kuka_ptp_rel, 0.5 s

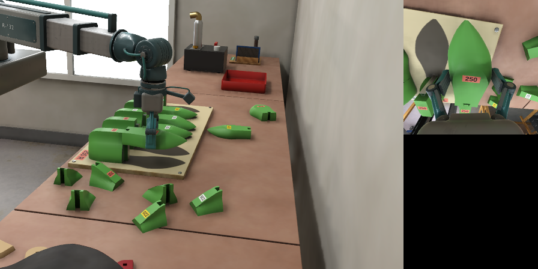R joints 21 87 90 90 0 -87 -30, 647 -226 76, 0 0 -100, 17 -99 0, 82. Torso joints 623. Camera 907 -1310 493, -11 94 -33, 99 14 5

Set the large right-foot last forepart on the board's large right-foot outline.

PTP_REL {A1 0.00, A2 -1.05, A3 0.5, A4 0.5, A5 0.00, A6 1.04, A7 0.00}
GRIP(72.3)
